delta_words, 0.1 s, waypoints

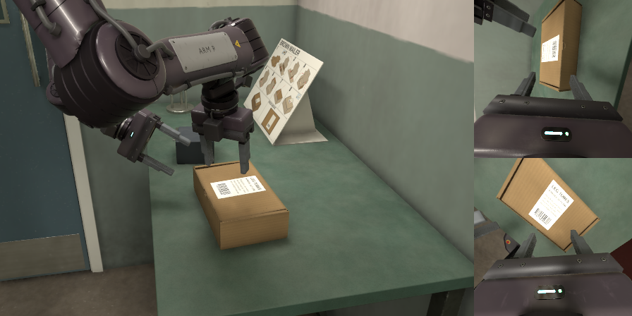R -19 383 781, 7 99 15, 89 0 -46, 70. L -134 416 880, 87 47 -14, -49 86 -13, 70. Base. Camera 532, 0 43 90, 100 -1 0

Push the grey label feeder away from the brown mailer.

R right 0 tipaway 0 L right 5 down 7 away 38 tipaway 3 tipleft 9 B501500500
